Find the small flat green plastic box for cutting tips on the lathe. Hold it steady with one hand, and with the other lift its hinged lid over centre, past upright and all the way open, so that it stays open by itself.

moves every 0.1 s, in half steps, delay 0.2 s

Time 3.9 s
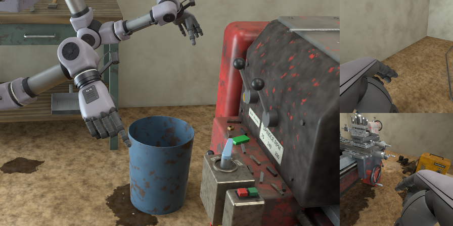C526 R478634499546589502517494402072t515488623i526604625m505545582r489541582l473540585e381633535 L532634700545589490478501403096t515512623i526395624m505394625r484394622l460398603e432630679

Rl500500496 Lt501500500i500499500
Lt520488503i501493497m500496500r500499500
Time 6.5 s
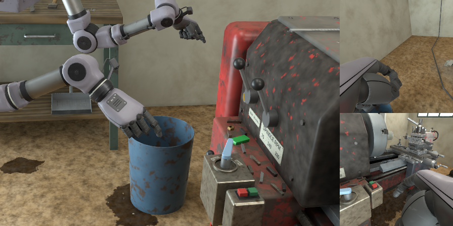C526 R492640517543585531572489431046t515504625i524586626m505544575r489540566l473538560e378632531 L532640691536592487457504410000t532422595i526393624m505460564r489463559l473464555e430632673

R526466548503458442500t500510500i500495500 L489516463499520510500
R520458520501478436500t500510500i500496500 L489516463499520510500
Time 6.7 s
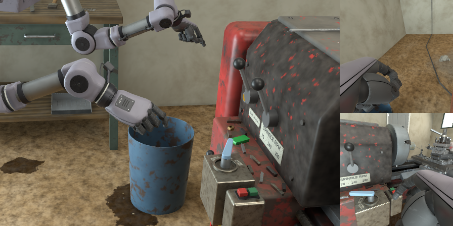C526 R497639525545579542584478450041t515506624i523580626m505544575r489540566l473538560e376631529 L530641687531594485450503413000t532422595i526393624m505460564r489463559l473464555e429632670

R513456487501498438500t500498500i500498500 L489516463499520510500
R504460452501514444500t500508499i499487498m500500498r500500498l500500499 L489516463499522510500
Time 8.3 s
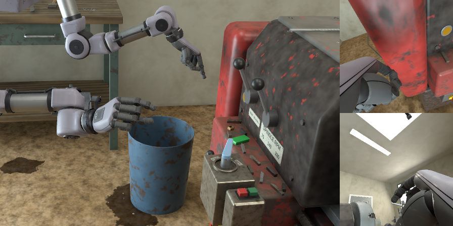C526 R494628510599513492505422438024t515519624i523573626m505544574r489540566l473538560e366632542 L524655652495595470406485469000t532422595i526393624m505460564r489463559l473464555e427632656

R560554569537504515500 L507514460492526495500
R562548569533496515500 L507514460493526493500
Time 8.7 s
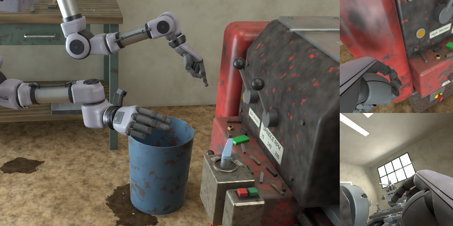C526 R505640522596525484501442418024t515519624i523573626m505544574r489540566l473538560e378636561 L526658643492594467401488490000t532422595i526393624m505460564r489463559l473464555e427632654

R562540577529484510500 L509514461493524489500
R562536577527482510500 L511512463493522489500
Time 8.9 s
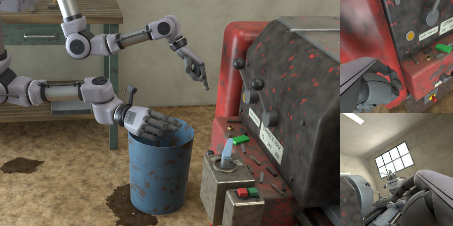C526 R512645530595530489506452412024t515519624i523573626m505544574r489540566l473538560e384636566 L526660639491594466400491499000t532422595i526393624m505460564r489463559l473464555e428632654

R560536575525482508500 L509512463491520487500
R558538575527480508500 L511512463491520485500
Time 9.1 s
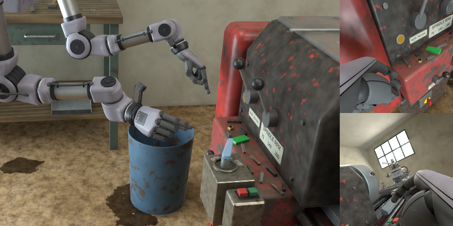C526 R519650539594534498512462408024t515519624i523573626m505544574r489540566l473538560e390635569 L527661635492593464401494509000t532422595i526393624m505460564r489463559l473464555e428631653

R556540577529478508500 L511514463491520485500
R556542575529478508500 L513510461489518485500
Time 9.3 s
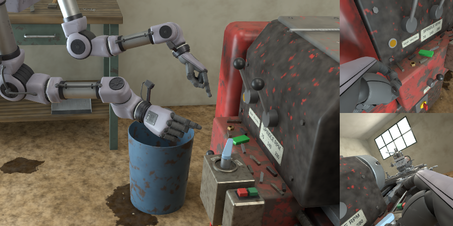C526 R526654548593537507518472406024t515519624i523573626m505544574r489540566l473538560e395635571 L529662630493592462401499517000t532422595i526393624m505460564r489463559l473464555e429631653

R554546569529478510500 L513510465491516485500
R547548556529480510500 L513510469491512485500
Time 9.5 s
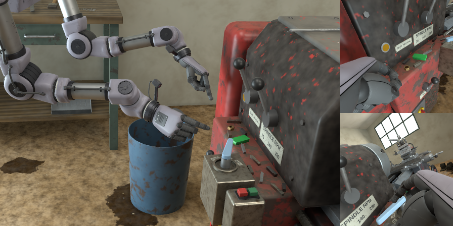C526 R532658557591538518526483405024t515519624i523573626m505544574r489540566l473538560e401634572 L530664626495592460403505524000t532422595i526393624m505460564r489463559l473464555e429631652

R539548539527484510500 L512510475491510487500
R526540522523488508500 L508508481495508492500
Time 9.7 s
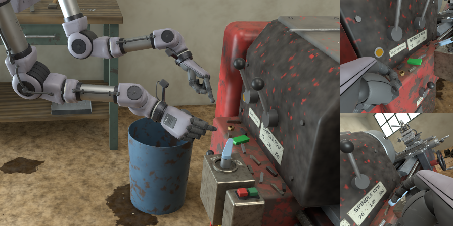C526 R538663566587539529534495406024t515519624i523573626m505544574r489540566l473538560e407633571 L531665622497590457405511530000t532422595i526393624m505460564r489463559l473464555e430631652

R517530509516494505500 L505504490497504494500
L502502494
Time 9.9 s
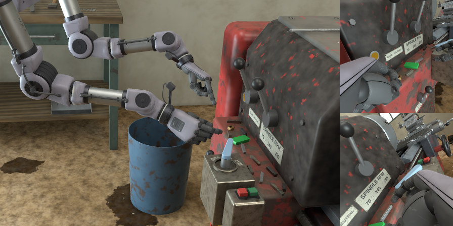C526 R542667571584538538539506408024t515519624i523573626m505544574r489540566l473538560e413632568 L533666619500589455407517533000t532422595i526393624m505460564r489463559l473464555e430630652

R500508498502498502500
hold
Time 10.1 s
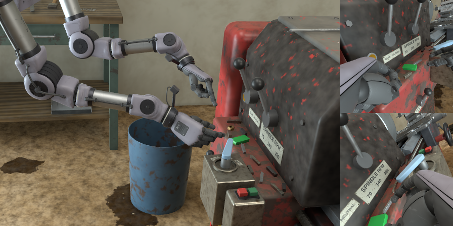C526 R545670573583537543541512410024t515519624i523573626m505544574r489540566l473538560e416631567 L534666618501588453408520535000t532422595i526393624m505460564r489463559l473464555e431630652

hold
R520514502498500502500 L522506480502498498500
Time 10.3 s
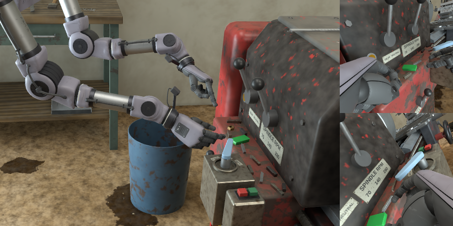C526 R545671573582537543542513410024t515519624i523573626m505544574r489540566l473538560e416631566 L534667618501588453408520535000t532422595i526393624m505460564r489463559l473464555e431630652

R538528507498500506500 L544514459504498496500
R548524508496500506500 L561514447506498499500
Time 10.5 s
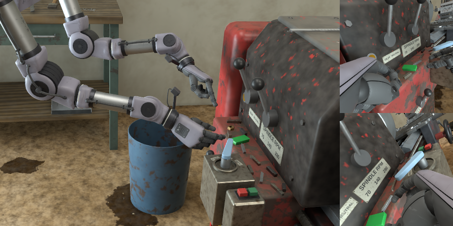C526 R545671573582537544542513410024t515519624i523573626m505544574r489540566l473538560e416631566 L534667617501588453408520535000t532422595i526393624m505460564r489463559l473464555e431630652

R542522507495500508500 L565516447508498499500
R531520511495500510500 L563520445508498501500
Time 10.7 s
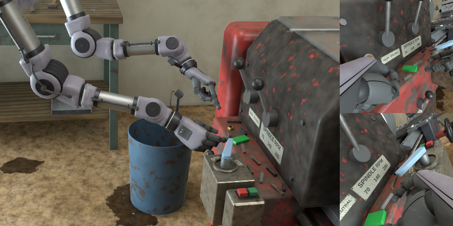C526 R548675574581539543542513410024t515519624i523573626m505544574r489540566l473538560e422628566 L538668613503589454408521534000t532422595i526393624m505460564r489463559l473464555e435628649

R527516510495500508500 L561520447508498501500
R525512512 L554522456506498500500
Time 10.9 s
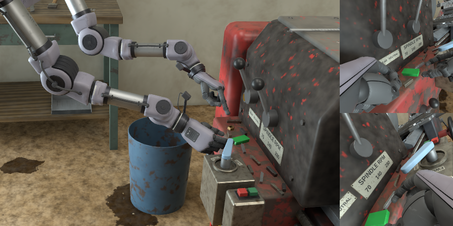C526 R553677575580541543542513410024t515519624i523573626m505544574r489540566l473538560e429625566 L545670607503590457408520534000t532422595i526393624m505460564r489463559l473464555e442624645

R521508512 L543524471506498500500
R513506509500500502500 L530528482504500500500
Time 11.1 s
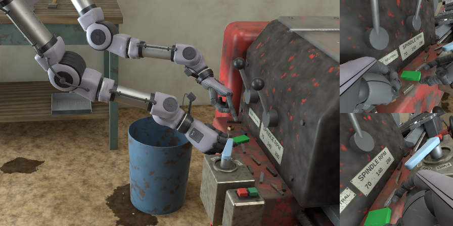C526 R556679575579544542541512410024t515519624i523573626m505544574r489540566l473538560e434622566 L552672602503591459408518535000t532422595i526393624m505460564r489463559l473464555e451617642

R510504505 L521526488
R506502502 L512516495502500500500
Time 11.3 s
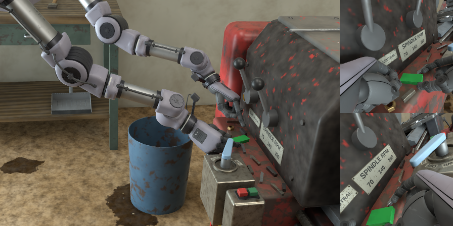C526 R558680577579545542541512410024t515519624i523573626m505544574r489540566l473538560e439619567 L557675598502592461408517534000t532422595i526393624m505460564r489463559l473464555e458611640

hold
hold
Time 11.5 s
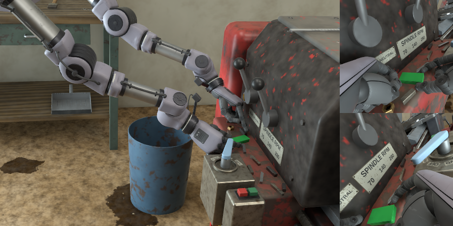C526 R559680577579545542541512410024t515519624i523573626m505544574r489540566l473538560e441616567 L559678597502592461408517535000t532422595i526393624m505460564r489463559l473464555e465603640

hold
Rt500502500i500498500 L499508494502490496500
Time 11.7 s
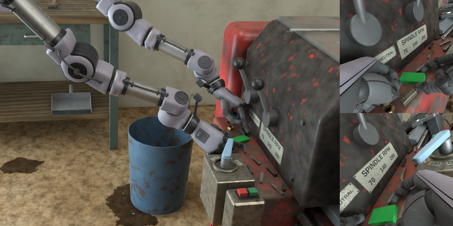C526 R560680577579545542541512410024t515519624i523573626m505544574r489540566l473538560e442616567 L560678597502592462408516535000t532422595i526393624m505460564r489463559l473464555e467600639

Rt500505500i500494500 L497516488504480494500
Rt500509500i499491500 L493520485504482494500
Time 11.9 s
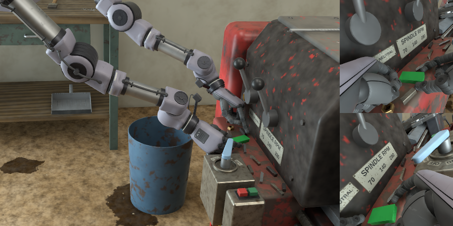C526 R560680577579545542541513410024t515519624i523573626m505544574r489540566l473538560e442616567 L559679597502592462408516535000t532422595i526393624m505460564r489463559l473464555e467600640

Rt500510500i500495500 L497514490502488496500
Rt499504500i499494500 L500508496
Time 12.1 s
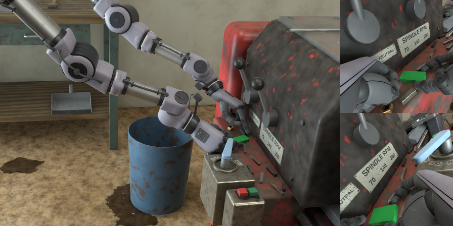C526 R560680578579545542541513410021t515521624i523571626m505544574r489540566l473538560e442616567 L559680596506593464406518529000t532422595i526393624m505460564r489463559l473464555e464603637

Rt500501499i500495498l500500499 L498506498
Rt500505498i499490497m500500498r500500498l500500498 L494506498i500497498
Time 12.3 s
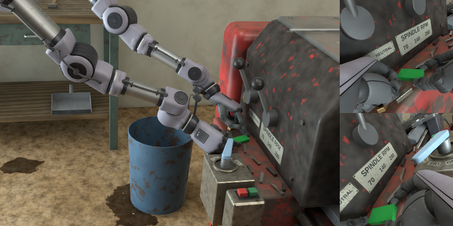C526 R560680577579545542541513410015t516525625i522567626m505544574r489540566l473538560e442616567 L559682595509593465405519524000t532422595i526393624m505460564r489463559l473464555e464602636

Rt500511497i499488496m500500497r500500497l500500497 L492502495i500497498
Rt500508498i499493498m500500497r500500497 L494496498i500496497
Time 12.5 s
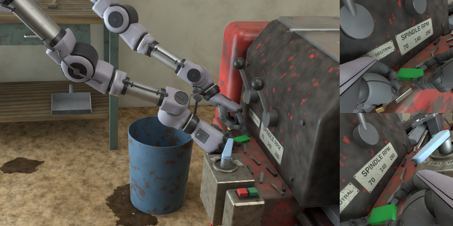C526 R560680577579545542541513410015t516525625i522566626m505544574r489540566l473538560e442616567 L559682594510593465405519524000t532422595i526393624m505460564r489463559l473464555e464601635

Rt500507499i499495499m500500497r500500497l500500498 L496490498500502500500i500496497
Ri499493498m500500497r500500497l500500498 L496484500500506502500i500496496
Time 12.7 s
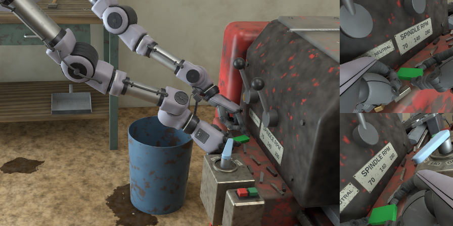C526 R560680577579545542541513410015t516525624i522565625m505544572r489540564l473538558e442616567 L559683594510593465405519524000t532422595i526393624m505460564r489463559l473464555e463603635

Rt500509498i499492498m500500497r500500497l500500498 L496480500498508502500
Rt500510498i499490498m500500497r500500497l500500498 L494476500498510502500i500496496
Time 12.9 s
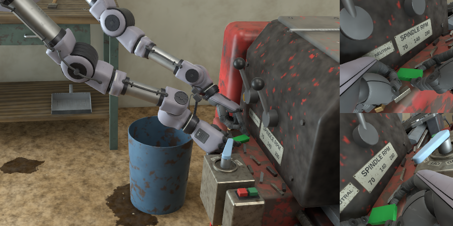C526 R560680577579545542541513410015t516525624i522565625m505544571r489540563l473538557e442616567 L558682594510593465405519524000t532422595i526392623m505460564r489463559l473464555e461605635

Rt500511497i499489497m500500497r500501497l500501498 L492472499498514504500i500497496
Rm500500497l500501498 L490468499500518506500i500501501
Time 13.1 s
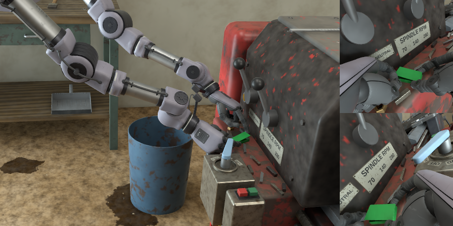C526 R560680577579545542541513410015t516525624i522565625m505544569r489540561l473538555e442616567 L558679594508593464405518527000t532422595i526390621m505460564r489463559l473464555e459607636

Rm500500497r500501498l500501498 L486468497499520508500i500503502
Rm500500497r500501498l500501498 L481470492501522512500i500504503
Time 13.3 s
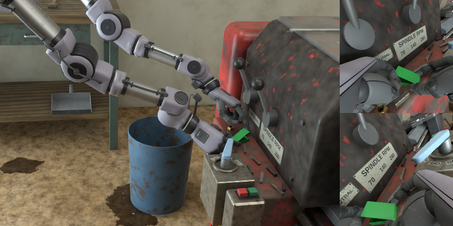C526 R560680577579545542541513410014t516525624i522565626m505544567r489540559l473538554e442616567 L557676594505593463407517531000t532422595i527387619m505460564r489463559l473464555e458609636

L479470490503522514500i500502501
L475472484505520516500i500500501
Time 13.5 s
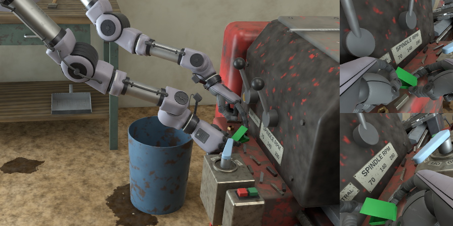C526 R560680578579545542541513410014t515525624i522565626m505544565r488541557l473539553e442616567 L555673593500593463409515538000t532422595i527388620m505460564r489463559l473464555e458609637

L471480482508518521500
L474488480510516521500
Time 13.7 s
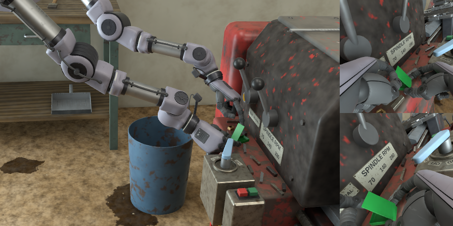C526 R560680577579545542541513410014t515525624i522565626m505544563r488542556l472539552e442616567 L553670592492593465411510545000t532422595i526390621m505460564r489463559l473464555e459608637

L477494482510516521500
L479500482510516521500
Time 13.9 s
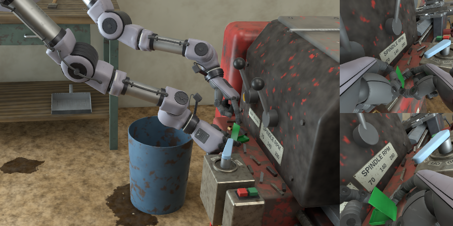C526 R560680577579545542541513410014t515525624i522565626m505544563r488542556l472539551e442616567 L549668591484593468414502551000t532422595i527389621m505460564r489463559l473464555e460607636

L483502485508514519500
L483508487505508510500
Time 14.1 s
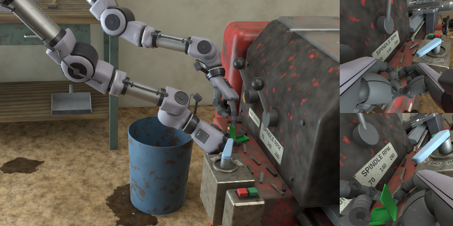C526 R560680577579545542541513410014t515525624i522565626m505544563r488542556l472539551e442616567 L546667589475593473418494556000t532422595i526389621m505460564r489463559l473464555e463602634

L483512491
Rt502509498i499492497m500501500r500501500l500501499 L485514493
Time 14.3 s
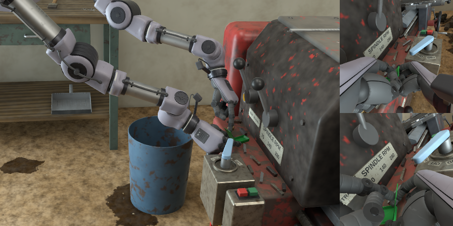C526 R560680577579545542541513410014t515525624i522565626m505544563r488542556l472539551e442616567 L544667587467592478421486560000t532422595i526390621m505460564r489463559l473464555e468596633

Rt502510498i499490497 L492510495
L496508498
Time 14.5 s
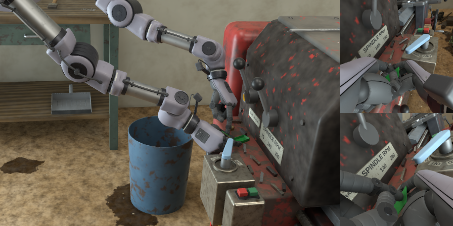C526 R560680577579545542541513410014t515525624i522565626m505544563r488542556l472539551e442616567 L542669586465591479422485561000t532422595i526390621m505460564r489463559l473464555e467596632

Rt500507499i499493498
Rt500504499i499496499m500500501r500500501l500500501 L504488504
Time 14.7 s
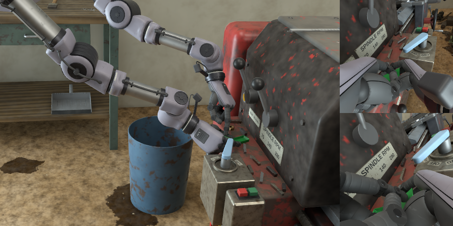C526 R560680577579545542541513410015t516525624i522565625m505545563r488543556l472540551e442616567 L541670585465591479422485561000t532422595i526390621m505460564r489463559l473464555e466597632

Rm500499502r500499502l500499502 L509472511
Rm500499503r500499502 L508468523498500498500
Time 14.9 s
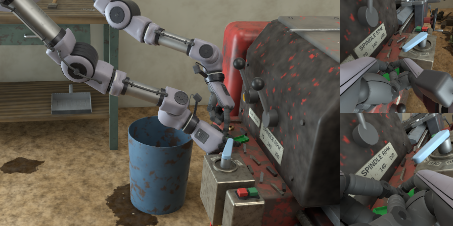C526 R560680577579545542541513410015t516525624i522565625m505545563r488543556l472540550e442616567 L541670585465591479422485561000t532422595i526390621m505460564r489463559l473464555e466597632

Rr500499502l500499502 L505472533497500494500
L498478544493502487500
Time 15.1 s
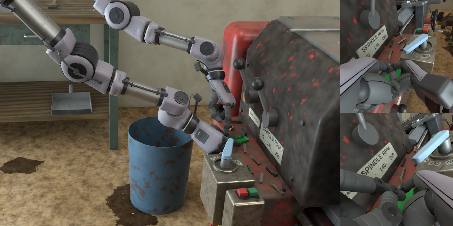C526 R560680577579545542541513410016t516525624i522565625m505545564r488542557l472540551e442616567 L542667586466591479422485561000t532422595i526390622m505460564r489463559l473464555e466598632

L495478556490502481500
L490484569486502475500
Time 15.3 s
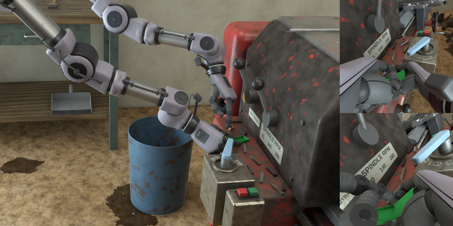C526 R560680577579545542541513410015t516525624i522565625m505544566r488542558l472539553e442616567 L543664590468592477422487561000t532422595i526390622m505460564r489463559l473464555e463602634

L488488575484504473500
L490494547489502483500
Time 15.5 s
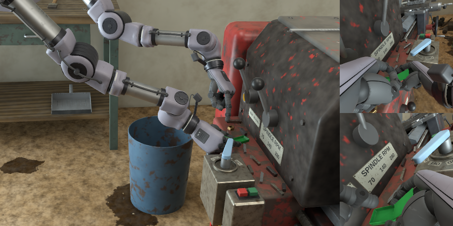C526 R560680577579545542541513410015t516524624i522565625m505544566r488541559l473539553e442616567 L542662595474593474422495562000t532422595i526390622m505460564r489463559l473464555e458609637

L497498518
hold
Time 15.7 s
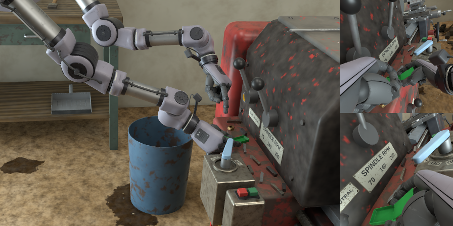C526 R560680577579545542541513410015t516525624i522565625m505544566r488541559l473539553e442616567 L541660603484594469422507563000t532422595i526390622m505460564r489463559l473464555e452617642

hold
Rt501504500i500497499m500500501
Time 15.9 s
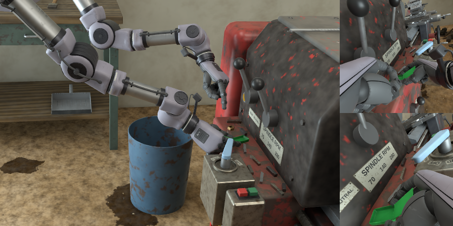C526 R560680578579545542541513410015t516524624i522565625m505544566r488541559l473539553e442616567 L541660605486594468423510563000t532422595i526390622m505460564r489463559l473464555e450618644

Rt500501500i500499500m500500501
Rt500499500i500501500m500500499
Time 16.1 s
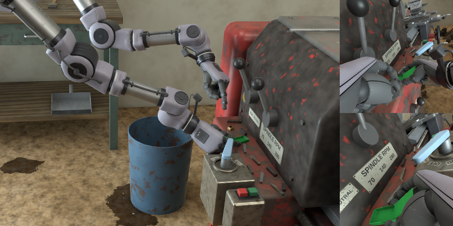C526 R560680577579545542541513410015t516525624i522565625m505544566r488541559l473539553e442616567 L541660605486594468423510563000t532422595i526390622m505460564r489463559l473464555e450618644

Rm500500499
Rt500499500i500501500
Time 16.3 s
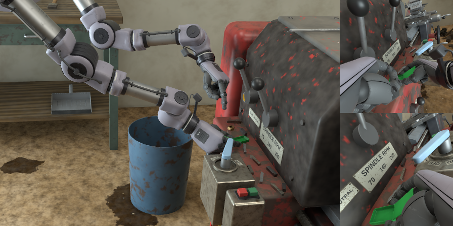C526 R560680577579545542541513410016t516524624i522566626m505544567r488541559l473539553e442616567 L541660605486594468423510563000t532422595i526390622m505460564r489463559l473464555e450618644

Rt500499500i500501500
Rt500496500i500503500
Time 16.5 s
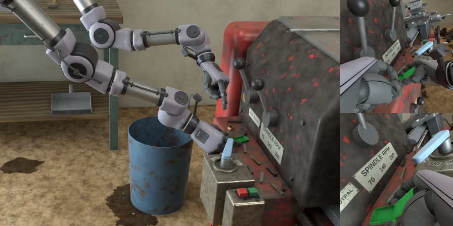C526 R560680577579545542541512410018t516523624i522567626m505544566r488541559l473539553e442616567 L541660605486594468423510563000t532422595i526390622m505460564r489463559l473464555e450618644

Rt500495500i500504500
Rt500497500i501505500m500500503r500499502l500499502
Rm500500505r500499504l500499504
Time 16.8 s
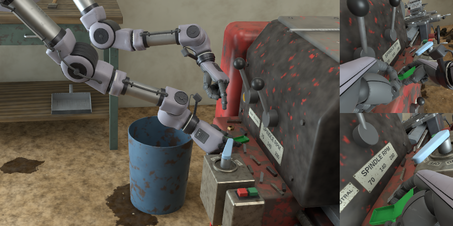C526 R560680577579545542541512410019t516522624i522568626m505544566r488541559l473539553e442616567 L541660605486594468423510563000t532422595i526390622m505460564r489463559l473464555e450618644

Rm500500506r500499505l500499504 L498500502
R492498495m500500505r500500504l500500503 L483498517498498496500
